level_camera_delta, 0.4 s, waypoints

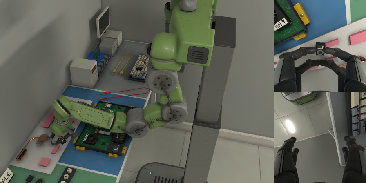R 245 1029 1727, 0 100 0, -87 0 49, 126, tips 18 -74 147, 18 74 147, -18 74 147, -18 -74 147. L -339 1056 992, -23 95 21, -65 1 -76, 18, tips 18 17 131, 18 -17 130, -18 -6 130, -18 5 130. Base. Camera 1109, 1 62 79, 100 -2 0

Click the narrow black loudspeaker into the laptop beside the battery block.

R500500500500500500500r500500500 L511500514499439501485t500494497i500509496m500507496r500493496 B500500500
